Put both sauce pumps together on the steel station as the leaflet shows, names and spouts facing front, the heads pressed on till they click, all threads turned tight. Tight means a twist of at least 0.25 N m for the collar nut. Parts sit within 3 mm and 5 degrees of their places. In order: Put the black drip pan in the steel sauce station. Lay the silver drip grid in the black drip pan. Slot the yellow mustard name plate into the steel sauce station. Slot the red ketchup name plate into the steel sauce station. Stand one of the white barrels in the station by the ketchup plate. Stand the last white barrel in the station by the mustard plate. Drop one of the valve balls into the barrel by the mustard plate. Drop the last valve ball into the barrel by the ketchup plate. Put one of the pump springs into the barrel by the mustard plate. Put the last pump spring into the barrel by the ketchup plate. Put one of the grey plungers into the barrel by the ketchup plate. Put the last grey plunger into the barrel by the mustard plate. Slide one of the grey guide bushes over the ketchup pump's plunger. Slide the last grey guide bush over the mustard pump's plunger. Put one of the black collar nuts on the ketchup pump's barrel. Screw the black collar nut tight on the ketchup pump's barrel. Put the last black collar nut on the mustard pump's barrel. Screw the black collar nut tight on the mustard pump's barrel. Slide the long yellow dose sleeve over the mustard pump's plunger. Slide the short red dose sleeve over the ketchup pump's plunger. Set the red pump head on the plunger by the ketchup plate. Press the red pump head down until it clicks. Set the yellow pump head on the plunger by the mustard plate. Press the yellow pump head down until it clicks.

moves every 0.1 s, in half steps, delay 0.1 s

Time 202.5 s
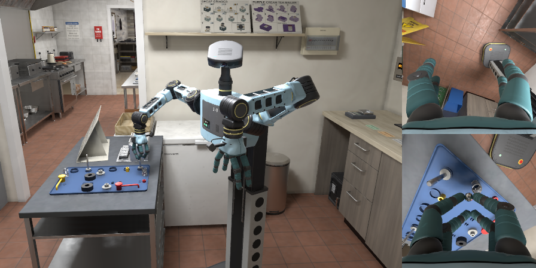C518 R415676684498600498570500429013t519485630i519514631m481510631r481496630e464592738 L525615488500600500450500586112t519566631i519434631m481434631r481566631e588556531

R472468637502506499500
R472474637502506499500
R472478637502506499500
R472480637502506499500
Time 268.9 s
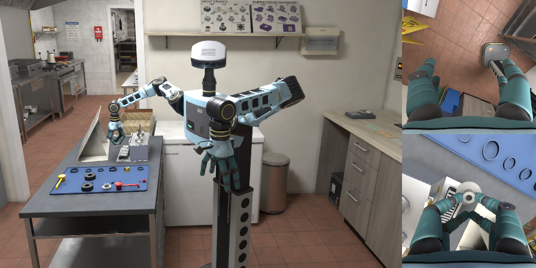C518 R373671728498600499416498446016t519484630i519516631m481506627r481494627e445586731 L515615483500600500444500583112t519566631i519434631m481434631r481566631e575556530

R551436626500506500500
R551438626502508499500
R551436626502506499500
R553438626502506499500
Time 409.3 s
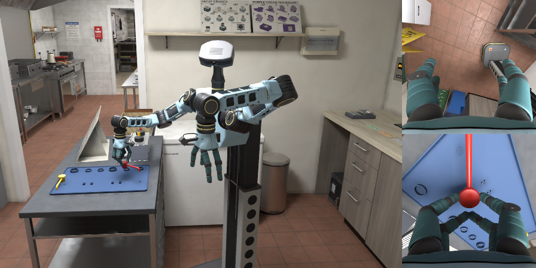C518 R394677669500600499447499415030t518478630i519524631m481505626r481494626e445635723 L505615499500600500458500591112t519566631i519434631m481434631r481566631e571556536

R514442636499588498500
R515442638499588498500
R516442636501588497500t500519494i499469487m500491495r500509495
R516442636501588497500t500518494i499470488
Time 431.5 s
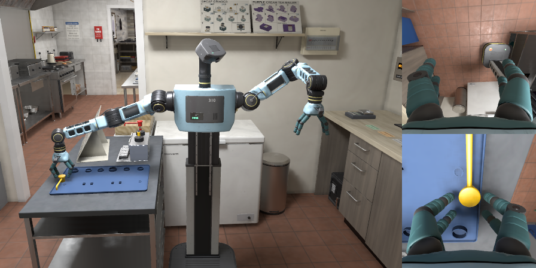C518 R313697663500600500400500490050t518467632i519533631m481533631r481467631e384623683 L626615607500600500400500499112t519566631i519434631m481434631r481566631e620556683

hold
Rt500511500i500488500m500488500r500512500
Rt500508497i500488496m500489497r500511497
Rt500519492i500471487m500475489r500525489
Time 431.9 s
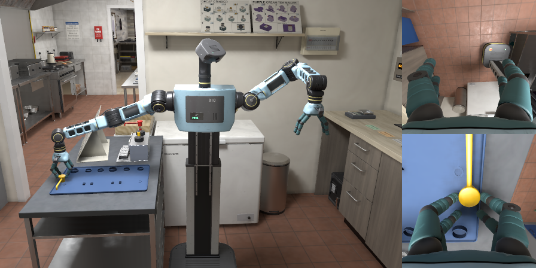C518 R313697663500600500400500490034t518476632i519526632m481521631r481479631e384623683 L626615607500600500400500499112t519566631i519434631m481434631r481566631e620556683

Rt500528486i500458476m500464479r500536479
Rt500526488i500460479m500473484r500527484
Rt500527488i500459478m500481489r500519489
Rt500525489i500460479m500483490r500517490
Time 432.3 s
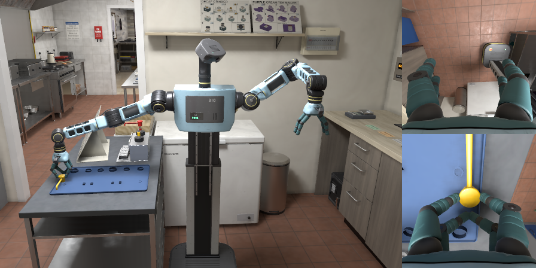C518 R313697663500600500400500490030t518479630i519524631m481505625r481495625e384623683 L626615607500600500400500499112t519566631i519434631m481434631r481566631e620556683

Rt500525490i500461480m500484491r500516491
Rt500524491i500462482m500485492r500515492
Rt500523491i500463482m500486492r500514492
R501494502t500522492i500465484m500488493r500513493
R504468499t500521492i500466485m500489494r500511494
R508436493500504500500t500520493i500467486m500490495r500510495
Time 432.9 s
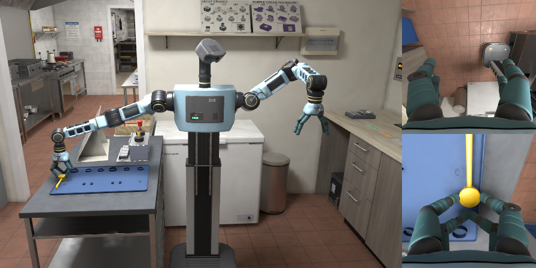C518 R312697663500600500400500490030t518478630i519524631m481505625r481494625e384623683 L626615607500600500400500499112t519566631i519434631m481434631r481566631e620556683

R524408482500512500500i500468486
R539392471500520500500i500469487m500491496
R554386460500526500500t500519494r500509496
R563388453499530498500i500470488m500492496
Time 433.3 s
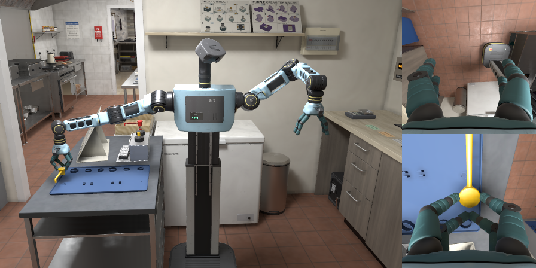C518 R316682659499600500400499497030t518478630i519525631m481506626r481494626e385621691 L626615607500600500400500499112t519566631i519434631m481434631r481566631e620556683

R567390447499532498500t500518494r500508496e507492529
R568392445499534498500i500472489m500493497r500507497
R568394445499536498500t500517495i500473490m500495497r500506497
R568394445499536498500t500516495i500474491m500496498r500505498
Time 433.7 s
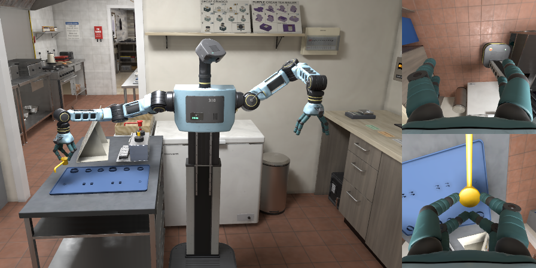C518 R326665651499600500401499515030t518478631i519525631m481506626r481494626e387620697 L626615607500600500400500499112t519566631i519434631m481434631r481566631e620556683

R570394444499536498500t500515495i500475491r500504498
R570394444501534497500m500497498r500503498
R566398445501532497500t500514496i500476492m500497499r500503499e482470476
R559406449501530496500i500477492m500498499r500502499e480452483
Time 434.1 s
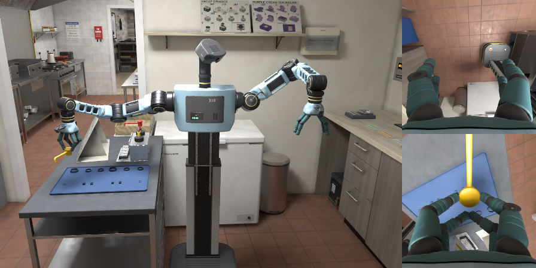C518 R337648642499600500406499534031t518478631i519525631m481506626r481494626e386619696 L626615607500600500400500499112t519566631i519434631m481434631r481566631e620556683

R543434465501522496500e486456494
R526464481
hold
hold
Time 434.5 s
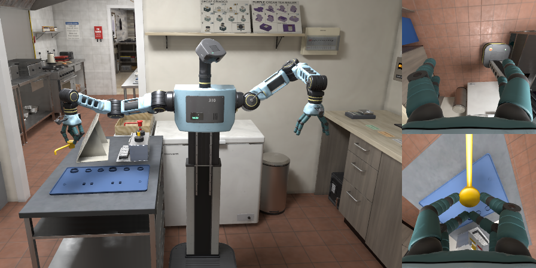C518 R344638636500600500410500544031t518478631i519525631m481507626r481493626e383613694 L626615607500600500400500499112t519566631i519434631m481434631r481566631e620556683

hold
hold
B499501497
B494506488
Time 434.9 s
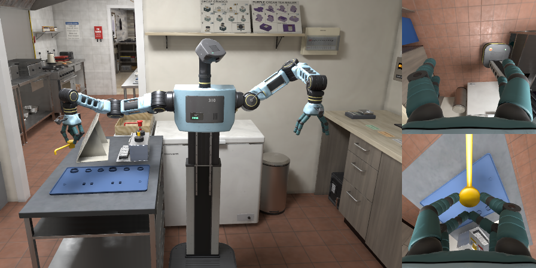C518 R344637636500600500411500545031t518478631i519525631m481507626r481493626e383613694 L626615607500600500400500499112t519566631i519434631m481434631r481566631e620556683

B488513475
B482520462
B478526451
R507494508499500503500t500513496i500478492m500499499r500501499 B473531441
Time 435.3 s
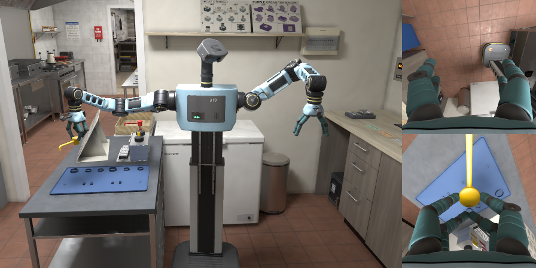C518 R345638655501600500415500552031t518478631i519525631m481507626r481493626e388613706 L624615602500600500400500507112t519566631i519434631m481434631r481566631e624556680

R505496503 B469536432
Rr500502499 B467539425
Rt500514495i500475491m500496498r500504498 B466542422
Rt500516495i500474490m500494498r500506498 B465542421
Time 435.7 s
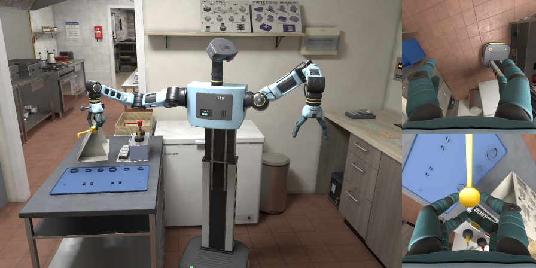C518 R357637701500600500427500568031t518478631i519525631m481507626r481493626e408613740 L620615593500600500404500527112t519566631i519434631m481434631r481566631e634556669

Ri500473490 B465542422
B467540425
Ri500474490m500495498r500505498 B469537431
Rt500515496i500475491m500496498r500503498 B473532439
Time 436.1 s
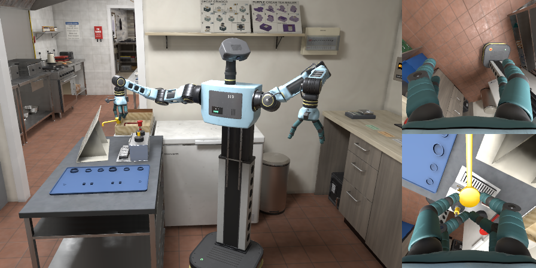C518 R381637747500600500444500583031t518478631i519525631m481506626r481494626e439613775 L613615584500600500412500548112t519566631i519434631m481434631r481566631e643556655

Rt500514496i500476492m500497499 B477526449
Rt500513496i500477492m500498499r500502499 B482520460
Ri500478492m500499499r500501499 B488514473
Rt500512497i500479493m500500499r500501500 B494507486
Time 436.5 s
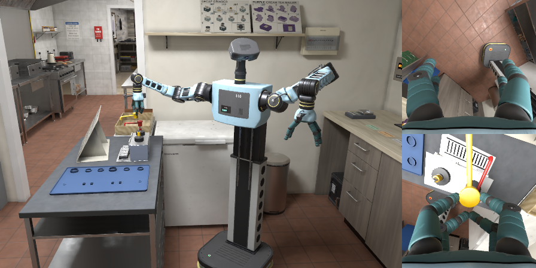C518 R401637773499600500456500590031t518478631i519525631m481506626r481493626e465613794 L608615579500600500420500559112t519566631i519434631m481434631r481566631e648556644

Rr500500499
Rm500499500r500501500
hold
hold
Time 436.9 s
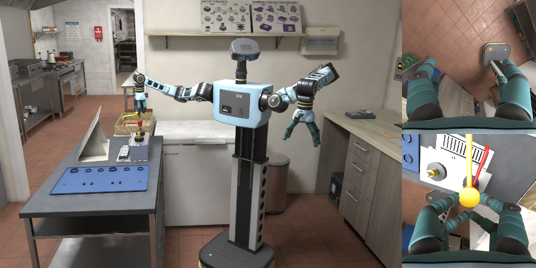C518 R402637775500600500457500590031t518477631i519525631m481507626r481493626e469613797 L606615578500600500420500560112t519566631i519434631m481434631r481566631e648556642

hold
R509496476501508502500
R513496448499518503500t500511497i500481494m500501500r500499500
R515504415499528503500i500482494
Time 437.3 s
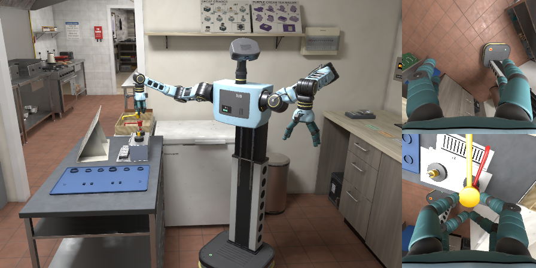C518 R402637773499600500459499591031t518477631i519525631m481507627r481493627e469613796 L607615578500600500420500560112t519566631i519434631m481434631r481566631e648556642

R518512398499536503500t500510497i500482495m500502501r500498501
R520518386499540503500r500499500
R523520388499540503500t500512497i500480494m500499500r500501500e476490485
R521530407496532501500e484492490
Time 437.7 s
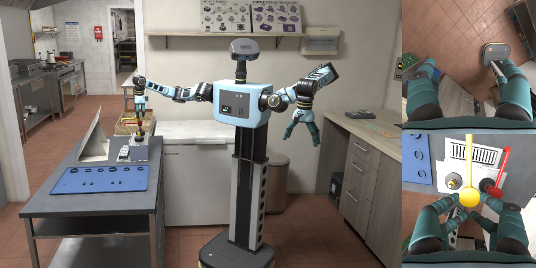C518 R405639757498600501477498597031t518477631i519525631m481509627r481491627e466613794 L606615578500600500420500560112t519566631i519434631m481434631r481566631e648556642

R515538436496522501500e490490495
R510532465t500511497i500481494e497498499
R506518486498506501500t500510497i500483495m500502500r500498500
Ri500484495m500503501r500497501
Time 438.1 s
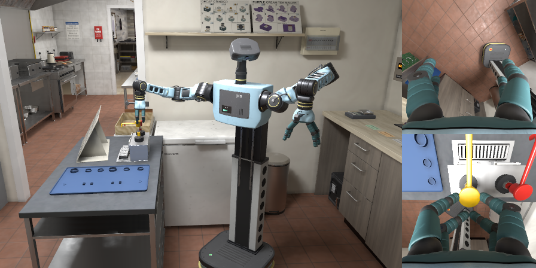C518 R407645746497600501489499599031t518477632i519525631m481508627r481492627e464612793 L606615578500600500420500560112t519566631i519434631m481434631r481566631e648556642

Rt500509498
Rt500510497i500483495m500501500r500499500
Rt500512497i500480494m500498499r500502499
Rm500497499r500503499
Rt500513496i500479493m500496499r500503499
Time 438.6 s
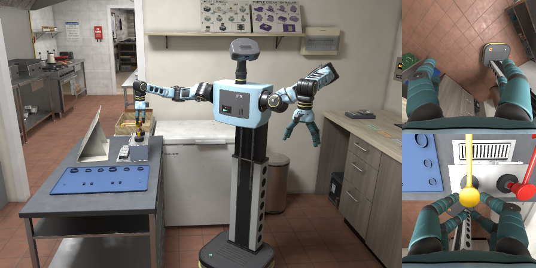C518 R407645746497600500490499600031t518477632i519525631m481509627r481491627e464612793 L606615578500600500420500560112t519566631i519434631m481434631r481566631e648556642

Rm500498499
Rt500512497i500481494m500500499r500500499
Rt500510497i500482495m500502501r500498501
Ri500483495m500503501
R503504501m500501501
R503510503t500511497i500481494r500501500
R506516504
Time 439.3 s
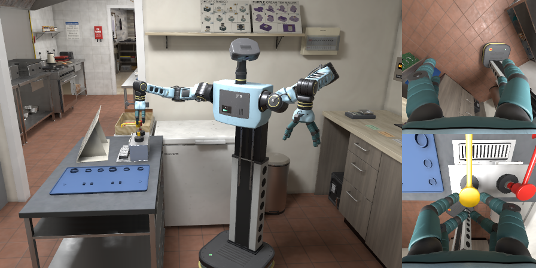C518 R407645746497600500490500600031t518477631i519525631m481509627r481491627e464612793 L606615578500600500420500560112t519566631i519434631m481434631r481566631e648556642

R506518504
R503516503
R503516503t500510497i500483495r500499500
R503514501
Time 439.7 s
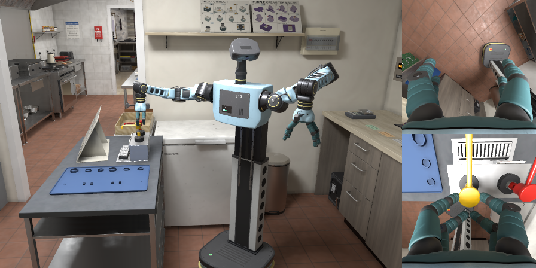C518 R407648746497600500490499600031t518477632i519525631m481509627r481492627e465613794 L606615578500600500420500560112t519566631i519434631m481434631r481566631e648556642

R503516501500498500500i500484495m500502500r500498500
R503514501
Rt500511497i500482495m500499500r500501500
R501508502t500514496i500477492m500494498r500505498
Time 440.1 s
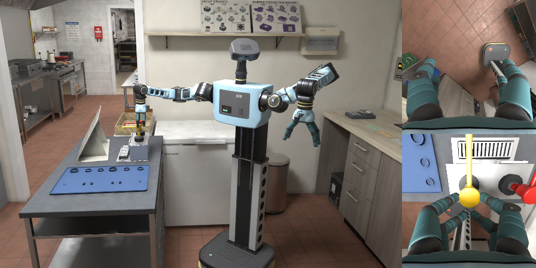C518 R407650746497600500489499599031t518477631i519525631m481510627r481490627e466613794 L607615578500600500420500560112t519566631i519434631m481434631r481566631e648556642

Rt500517494i500472489m500490495r500509495
Rm500492496r500508496
Rt500515495i500475491m500496498r500504498
Rt500514496i500476492m500498499r500502499
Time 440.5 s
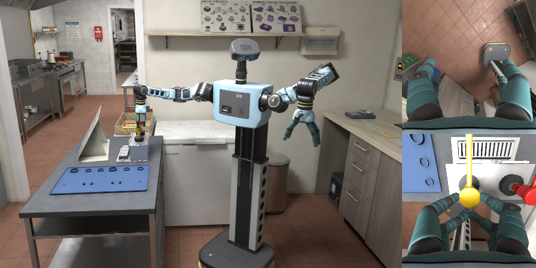C518 R407651746497600500489499599031t518478631i519525631m481506626r481494626e466614794 L607615578500600500420500560112t519566631i519434631m481434631r481566631e648556642

hold
Rt500510497i500482494m500498499r500502499
Rt500504499i500494499m500499500r500501500
Rt500499500i500501500m500501500r500499500
Rt500497500i500503500m500503500r500497500
Rt500495500i500505500m500505500r500495500
Rt500488499i500512499m500519503r500481503
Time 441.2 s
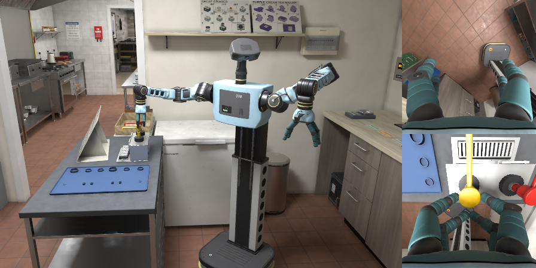C518 R407651746497600500489499599035t518476631i519527631m481508626r481492626e466614794 L607615578500600500420500560112t519566631i519434631m481434631r481566631e648556642

Rt500490500i500510500m500521504r500479504
Rt500495500i500503500m500519504r500482504
Ri500498500r500489502
Rt500502500m500506501r500494501
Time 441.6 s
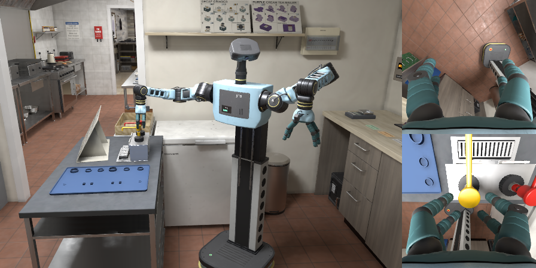C518 R407651746497600500489499599055t518465631i519536631m481526630r481474630e466614794 L606615578500600500420500560112t519566631i519434631m481434631r481566631e648556642

hold
Rm500502500
hold
Rr500499500
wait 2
R505480503t500512500i500488500m500488500r500512500
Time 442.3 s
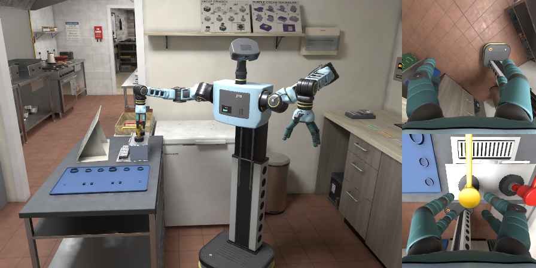C518 R407651746497600500489499599050t518467631i519533631m481532631r481468631e466614794 L606615578500600500420500560112t519566631i519434631m481434631r481566631e648556642

R505464503
R505464503t500512500i500488500m500488500r500512500
Rt500511500i500488500m500489500r500511500
Rt500508498i500488496m500489497r500511497
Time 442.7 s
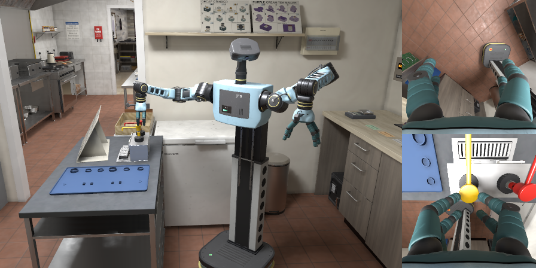C518 R408647746497600500489499599026t518480631i519522631m481521631r481479631e465613794 L606615578500600500420500560112t519566631i519434631m481434631r481566631e648556642

Rt500504500i500496500m500497500r500503500
Rt500505498i500492497m500492498r500507498
Rt500515494i500478490m500479490r500521490
R503500501t500504498i500494498m500494498r500506498
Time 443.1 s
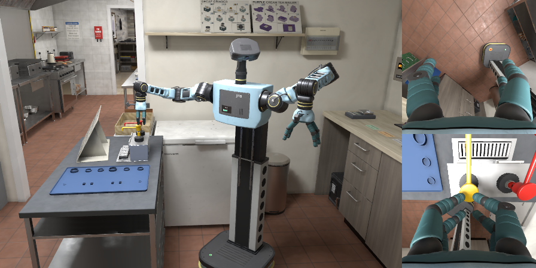C518 R408646746497600500489499599009t518487630i519512629m481512630r481487629e465613794 L606615578500600500420500560112t519566631i519434631m481434631r481566631e648556642

R503502501t500511495i500484492m500484492r500516492
R503504501t500493503i500509504m500508504r500492504
R503504501
R501506502i500509504
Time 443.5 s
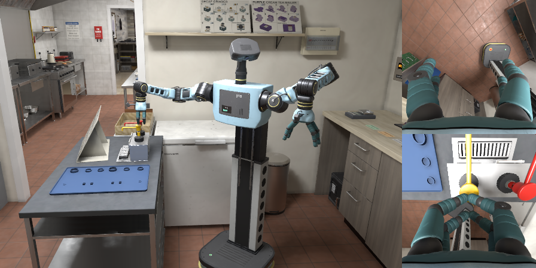C518 R408647746497600500489499599000t518491629i519507628m481508628r481492628e465613794 L606615578500600500420500560112t519566631i519434631m481434631r481566631e648556642

R501508502
R501510502
R503514501
R503518501
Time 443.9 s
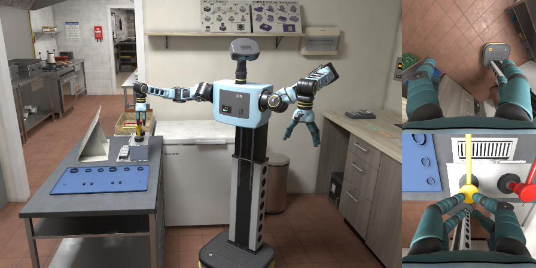C518 R408648746497600500489499599011t518486631i519513631m481513631r481486631e465614794 L607615578500600500420500560112t519566631i519434631m481434631r481566631e648556642

R501522502t500500501
Ri500501501
Rt500501500i500497500m500496499r500504499
R499506503t500506498i500491497m500490496r500510496
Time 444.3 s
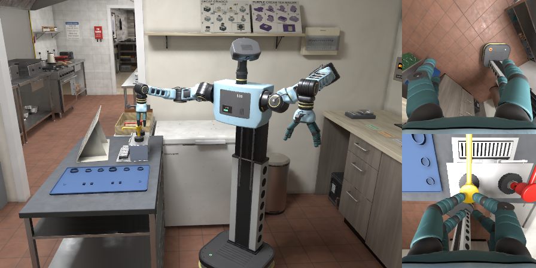C518 R408649746496600500489499599011t518486631i519514630m481514631r481486631e466614794 L607615578500600500420500560112t519566631i519434631m481434631r481566631e648556642

R499496503t500507497i500488496m500488495r500512495
R501494502t500505498i500492497m500493497r500507497
Rt500495502i500507503m500507503r500493503
hold
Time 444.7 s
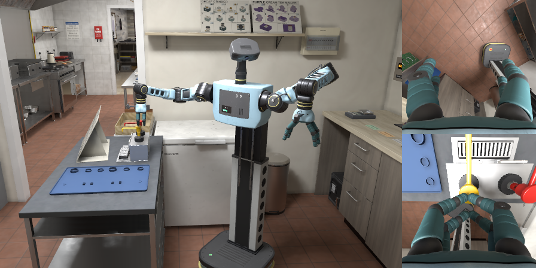C518 R408649746497600500489499599000t518492629i519506628m481506628r481493628e466614794 L606615578500600500420500560112t519566631i519434631m481434631r481566631e648556642

hold
hold
Ri500501500
R501500502m500501500
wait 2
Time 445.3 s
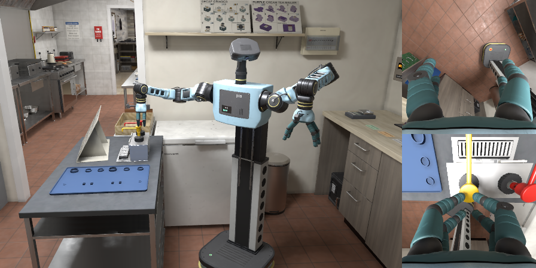C518 R408649746497600500489499599012t518486631i519514631m481514631r481486631e466614794 L606615578500600500420500560112t519566631i519434631m481434631r481566631e648556642

hold
R499476492t500488500i500512500m500512500r500488500
R496454476t500477500i500524500m500524500r500476500
R489450447t500467500i500534500m500534500r500466500
R482462418t500466500i500535500m500535500r500465500
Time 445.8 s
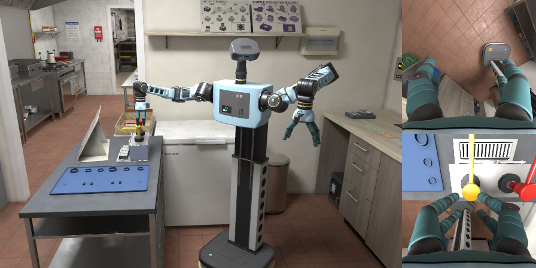C518 R408645744497600500489499599041t518471632i519528632m481528632r481473632e464613793 L607615578500600500420500560112t519566631i519434631m481434631r481566631e648556642

R477480396t500477499m500525499
R476488386
R475494384i500506499r500494499
R476496386
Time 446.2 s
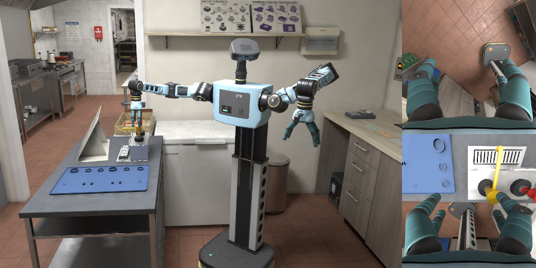C518 R404641728498600501489499599097t518443631i519556632m481556631r481444632e454605786 L606615578500600500420500560112t519566631i519434631m481434631r481566631e648556642

R480496399
R485496419
R490496449
hold
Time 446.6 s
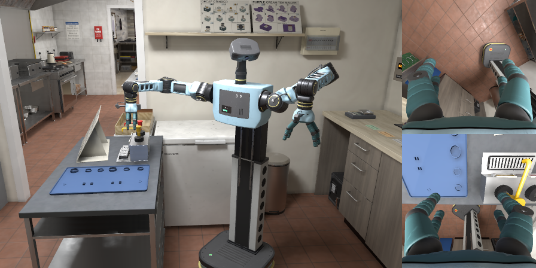C518 R400641712498600501489498599099t518442631i519558631m481558631r481442631e446594774 L606615578500600500420500560112t519566631i519434631m481434631r481566631e648556642

hold
hold
hold
hold
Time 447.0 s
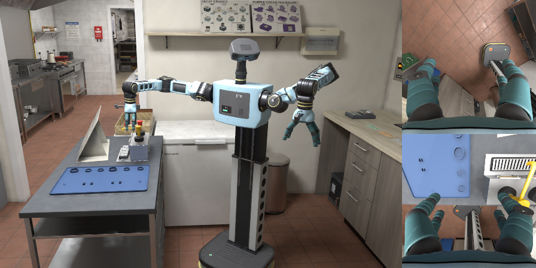C518 R400641710497600501489499599099t518442631i519558631m481558631r481442631e445592772 L607615578500600500420500560112t519566631i519434631m481434631r481566631e648556642

hold
hold
hold
hold
hold
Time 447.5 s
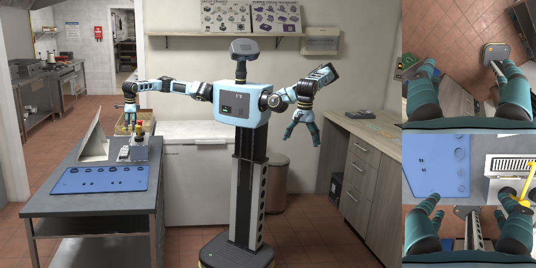C518 R399641710497600500489499599099t518442631i519558631m481558631r481442631e445592772 L606615578500600500420500560112t519566631i519434631m481434631r481566631e648556642

hold
hold
hold
hold
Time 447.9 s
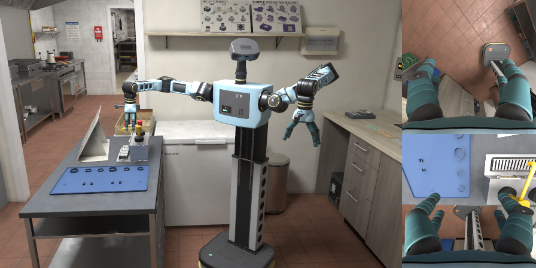C518 R399641710497600500489499599099t518442631i519558631m481558631r481442631e445592772 L606615578500600500420500560112t519566631i519434631m481434631r481566631e648556642

hold
hold
hold
hold
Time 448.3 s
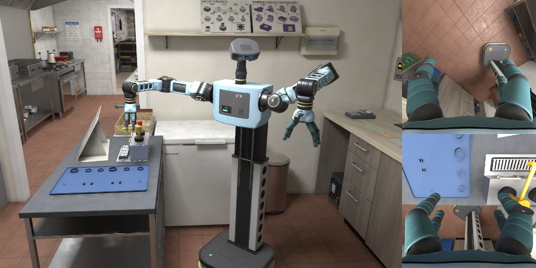C518 R399641710497600500489499599099t518442631i519558631m481558631r481442631e445592772 L606615578500600500420500560112t519566631i519434631m481434631r481566631e648556642

done
